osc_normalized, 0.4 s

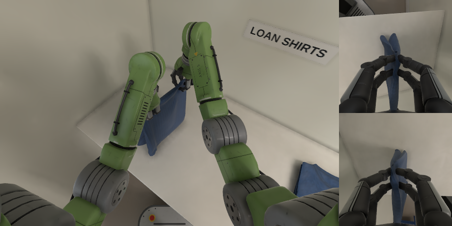R 623 -52 337, 14 13 -98, -69 -70 -19, 2, tips 19 -11 145, 18 7 143, -18 10 145, -18 -10 145. L 474 92 338, 13 14 -98, 69 70 19, 0, tips 19 10 145, 18 -6 144, -18 -8 144, -18 9 144. Base. Head 0 56. Camera 106 0 870, 56 0 -83, 0 -100 0

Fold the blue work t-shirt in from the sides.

[0.000, 0.000, 0.000, 0.000, 0.000, 0.000, 1.00, 0.000, 0.000, 0.000, 0.000, 0.000, 0.000, 0.000, 0.000, 0.000, 0.000, 0.000, 0.000, 0.000, 0.000, 0.000, 0.000, -0.006, 0.000, 1.00, 0.000, 0.000, 0.000, 0.000, 0.000, 0.000, 0.000, 0.000, 0.000, 0.000, 0.000, 0.000, 0.000, 0.000, 0.000, 0.000, 0.000]
